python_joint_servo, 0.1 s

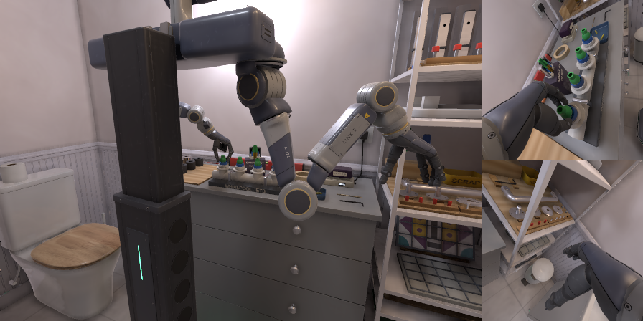R joints 103 29 -30 118 22 -105 1, 209 -565 188, 0 1 -100, 50 -87 -1, 96, tips 15 -12 123, 21 106 124, 4 106 125, -13 107 122, -28 104 102. L joints 60 88 -111 117 62 -37 27, 417 134 124, 0 0 -100, -74 68 0, 27, tips 15 -26 125, 24 -68 126, 6 -67 125, -10 -43 56, -22 -42 51. Torso joints 681. Base. Camera -524 -485 388, 85 47 -24, 48 -88 -1
right.servo_j([1.804, 0.500, -0.525, 2.066, 0.381, -1.830, 0.021])
right.gripper.move(0.096)
right.move_thumb(0.015, -0.012, 0.123)
right.move_index(0.021, 0.106, 0.124)
right.move_middle(0.004, 0.106, 0.125)
right.move_ring(-0.013, 0.107, 0.122)
right.move_little(-0.028, 0.104, 0.102)
left.servo_j([1.047, 1.544, -1.942, 2.050, 1.075, -0.653, 0.476])
left.gripper.move(0.027)
left.move_thumb(0.015, -0.026, 0.125)
left.move_index(0.024, -0.068, 0.126)
left.move_middle(0.006, -0.067, 0.125)
left.move_ring(-0.010, -0.043, 0.056)
left.move_little(-0.022, -0.042, 0.051)
torso.move(0.681)
base.move(0.000, 0.000, 0.000)

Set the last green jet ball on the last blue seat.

left.servo_j([1.050, 1.554, -1.936, 2.053, 1.090, -0.654, 0.470])
left.gripper.move(0.044)
left.move_thumb(0.015, -0.015, 0.125)
left.move_index(0.024, -0.079, 0.126)
left.move_middle(0.006, -0.079, 0.125)
left.move_ring(-0.010, -0.041, 0.058)
left.move_little(-0.021, -0.040, 0.053)
